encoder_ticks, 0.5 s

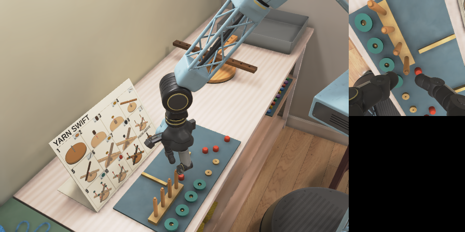R joints -66 44 -7 100 9 36 66, 388 598 146, 0 0 -100, 98 -21 0, 25, tips 0 -26 176, 30 122 159, 0 23 178, -30 124 158. Torso joints 580. Base. Camera -171 1125 1006, 55 -52 -65, -69 -73 -1
1293,2548,1968,3190,2145,2460,2803,25,0,-26,176,30,122,159,0,23,178,-30,124,158,580,0,0,2048

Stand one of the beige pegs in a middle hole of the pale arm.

1297,2585,1974,3187,2151,2426,2799,18,0,-21,176,30,125,157,0,18,178,-30,125,157,580,0,0,2048
